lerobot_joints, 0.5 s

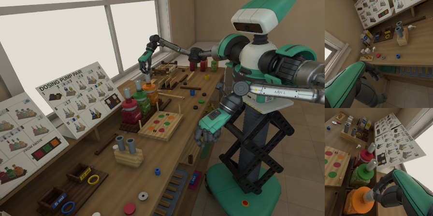R joints 54 64 -20 86 80 -85 -16, 531 -421 267, 1 1 -100, 91 41 1, 2, tips 14 38 125, 24 54 126, 6 57 125, -10 42 58, -22 41 53. L joints 114 84 -105 122 71 -64 42, 464 315 206, -1 0 -100, -100 1 1, 38, tips 15 -20 125, 24 -73 125, 7 -73 126, -10 -40 66, -21 -39 60. Torso joints 308. Base. Camera 735 817 670, -19 -85 -48, -96 27 -10
{"right_j1.pos": 54.1, "right_j2.pos": 64.0, "right_j3.pos": -19.7, "right_j4.pos": 85.8, "right_j5.pos": 80.1, "right_j6.pos": -84.8, "right_j7.pos": -16.0, "right_grip.pos": 2, "right_thumb_x.pos": 14.4, "right_thumb_y.pos": 38.5, "right_thumb_z.pos": 124.9, "right_index_x.pos": 24.0, "right_index_y.pos": 54.1, "right_index_z.pos": 125.8, "right_middle_x.pos": 5.9, "right_middle_y.pos": 57.4, "right_middle_z.pos": 125.2, "right_ring_x.pos": -9.7, "right_ring_y.pos": 42.3, "right_ring_z.pos": 57.8, "right_little_x.pos": -21.9, "right_little_y.pos": 40.7, "right_little_z.pos": 52.8, "left_j1.pos": 114.0, "left_j2.pos": 84.4, "left_j3.pos": -105.3, "left_j4.pos": 122.2, "left_j5.pos": 70.9, "left_j6.pos": -64.5, "left_j7.pos": 42.2, "left_grip.pos": 40, "left_thumb_x.pos": 14.8, "left_thumb_y.pos": -20.0, "left_thumb_z.pos": 124.7, "left_index_x.pos": 24.0, "left_index_y.pos": -73.2, "left_index_z.pos": 125.1, "left_middle_x.pos": 6.6, "left_middle_y.pos": -73.3, "left_middle_z.pos": 125.7, "left_ring_x.pos": -9.7, "left_ring_y.pos": -40.0, "left_ring_z.pos": 65.9, "left_little_x.pos": -21.5, "left_little_y.pos": -39.3, "left_little_z.pos": 59.7, "t1.pos": 307.6, "forward.pos": 0.0, "left.pos": 0.0, "turn_left.pos": 0.0}

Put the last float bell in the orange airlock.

{"right_j1.pos": 53.9, "right_j2.pos": 64.0, "right_j3.pos": -19.7, "right_j4.pos": 85.7, "right_j5.pos": 80.1, "right_j6.pos": -84.6, "right_j7.pos": -16.0, "right_grip.pos": 7, "right_thumb_x.pos": 14.4, "right_thumb_y.pos": 35.8, "right_thumb_z.pos": 124.9, "right_index_x.pos": 23.7, "right_index_y.pos": 56.7, "right_index_z.pos": 125.9, "right_middle_x.pos": 6.0, "right_middle_y.pos": 60.3, "right_middle_z.pos": 125.3, "right_ring_x.pos": -9.8, "right_ring_y.pos": 42.0, "right_ring_z.pos": 57.9, "right_little_x.pos": -21.9, "right_little_y.pos": 40.7, "right_little_z.pos": 53.7, "left_j1.pos": 114.0, "left_j2.pos": 84.3, "left_j3.pos": -105.3, "left_j4.pos": 122.2, "left_j5.pos": 70.9, "left_j6.pos": -64.5, "left_j7.pos": 42.2, "left_grip.pos": 40, "left_thumb_x.pos": 14.7, "left_thumb_y.pos": -20.2, "left_thumb_z.pos": 124.7, "left_index_x.pos": 24.0, "left_index_y.pos": -73.6, "left_index_z.pos": 125.6, "left_middle_x.pos": 6.5, "left_middle_y.pos": -72.9, "left_middle_z.pos": 125.5, "left_ring_x.pos": -9.7, "left_ring_y.pos": -40.3, "left_ring_z.pos": 66.2, "left_little_x.pos": -21.3, "left_little_y.pos": -39.3, "left_little_z.pos": 59.7, "t1.pos": 307.6, "forward.pos": 0.1, "left.pos": 0.0, "turn_left.pos": 0.0}
